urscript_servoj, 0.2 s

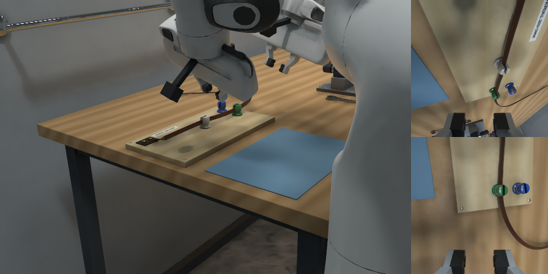R joints 7 12 28 137 14 11 -77, 528 -31 125, 22 32 -92, 96 8 26, 26. L joints -49 8 75 149 55 7 63, 511 174 113, 28 -38 -88, 96 8 27, 26. Camera -117 737 341, 71 -61 -36, -66 -75 -4
servoj([0.1294, 0.2164, 0.4863, 2.3866, 0.2505, 0.1916, -1.3443]) # right
rq_move(172) # right
servoj([-0.8535, 0.1310, 1.3071, 2.6005, 0.9570, 0.1298, 1.0942]) # left
rq_move(172) # left

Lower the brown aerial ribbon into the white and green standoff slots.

servoj([0.1171, 0.2011, 0.5033, 2.4019, 0.2696, 0.1836, -1.3626]) # right
servoj([-0.8881, 0.0814, 1.3549, 2.5996, 1.0675, 0.1654, 1.0094]) # left
